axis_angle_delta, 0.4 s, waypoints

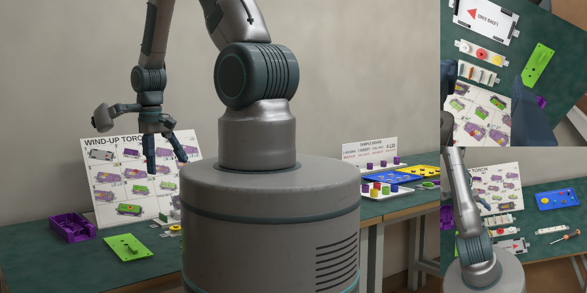R 464 -21 1003, -1 -1 -100, 3 100 -1, 90. Base. Camera -581 597 1245, 76 -63 -15, -64 -77 -2

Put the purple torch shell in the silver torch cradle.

position: 11.6 10.4 -3.0; rotation: 0.61 -0.69 -0.39 0.6
